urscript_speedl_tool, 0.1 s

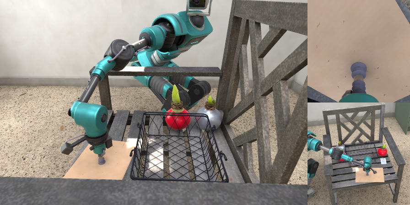R -175 488 481, 0 100 0, -74 0 67, 40. Camera 489, 0 48 88, 100 0 0

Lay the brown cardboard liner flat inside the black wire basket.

speedl(in_tool([0.000, 0.000, 0.000, 0.00, 0.00, 0.00]), a=5)
rq_move(255)
